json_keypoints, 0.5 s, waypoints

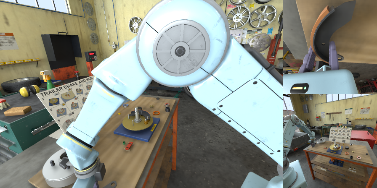R 461 358 39, 0 -1 -100, 74 -68 0, 33. Base. Camera 137 382 451, 76 -55 -36, -61 -79 -8
{"arm": {"points": [460.7, 358.4, 159.4, 441.4, 375.5, 39.3, 480.2, 340.0, 39.5]}, "base": [0.0, 0.0, 0.000]}

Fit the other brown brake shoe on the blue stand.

{"arm": {"points": [557.6, 198.6, 208.7, 543.7, 212.8, 88.7, 571.0, 183.8, 88.7]}, "base": [-0.1, 0.2, 0.000]}
